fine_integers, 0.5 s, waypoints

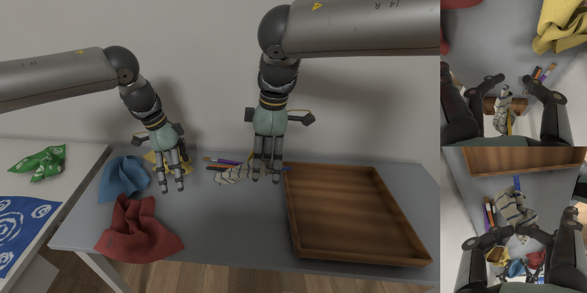R 561 -69 171, 0 0 -100, -100 1 0, 0, tips 0 -8 129, 23 89 140, 0 9 131, -23 82 143. L 572 156 102, 1 -34 -94, 100 0 1, 30, tips 0 25 145, 23 -102 129, 0 -23 147, -23 -102 130. Base. Camera 140 8 552, 75 7 -66, 9 -100 0
56061,-6868,17075,-22119,22299,-23,0,0,-779,12928,2303,8893,14009,0,925,13080,-2303,8234,14297,57190,15559,10218,20362,20249,-3481,3029,0,2467,14481,2303,-10215,12919,0,-2332,14679,-2303,-10217,12963,0,0,0

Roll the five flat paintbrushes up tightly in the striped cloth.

54929,-4864,11519,-22120,22300,-32,46,0,-410,12720,2303,9184,13822,0,403,12800,-2303,8276,14287,56854,16988,10586,20364,20245,-3489,3045,0,2482,14476,2303,-10134,12982,0,-2387,14655,-2303,-10233,12948,17,-1,0
